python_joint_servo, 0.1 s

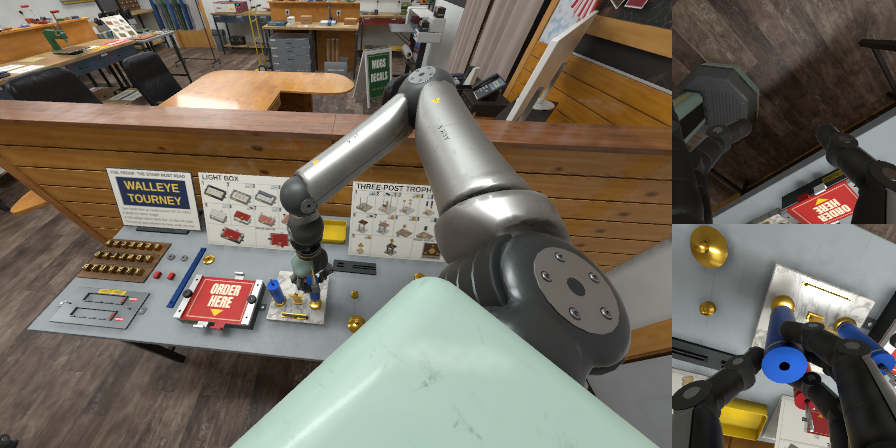R joints 105 41 -124 129 -63 -5 103, 390 -188 192, -1 2 -100, 36 93 2, 29, tips 0 -24 144, 23 6 146, 0 23 147, -23 4 145. L joints 116 75 -128 115 -76 1 -50, 421 422 223, 0 0 -100, 100 4 0, 56, tips 0 37 145, 23 -95 136, 0 -36 147, -23 -95 136. Torso joints 907. Base. Camera 116 -48 781, 51 -42 -75, -63 -77 0
right.servo_j([1.834, 0.721, -2.164, 2.244, -1.098, -0.088, 1.803])
right.gripper.move(0.029)
right.move_thumb(0.000, -0.024, 0.144)
right.move_index(0.023, 0.006, 0.146)
right.move_middle(0.000, 0.023, 0.147)
right.move_ring(-0.023, 0.004, 0.145)
left.servo_j([2.019, 1.303, -2.228, 2.006, -1.318, 0.012, -0.864])
left.gripper.move(0.056)
left.move_thumb(0.000, 0.037, 0.145)
left.move_index(0.023, -0.095, 0.136)
left.move_middle(0.000, -0.036, 0.147)
left.move_ring(-0.023, -0.095, 0.136)
torso.move(0.907)
base.move(0.000, 0.000, 0.000)

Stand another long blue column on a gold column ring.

right.servo_j([1.752, 0.707, -2.185, 2.194, -1.056, -0.160, 1.762])
right.gripper.move(0.014)
right.move_thumb(0.000, -0.012, 0.141)
right.move_index(0.023, -0.001, 0.143)
right.move_middle(0.000, 0.010, 0.143)
left.servo_j([2.018, 1.301, -2.228, 2.005, -1.317, 0.012, -0.864])
left.move_index(0.023, -0.099, 0.132)
left.move_middle(0.000, -0.035, 0.147)
left.move_ring(-0.023, -0.099, 0.132)
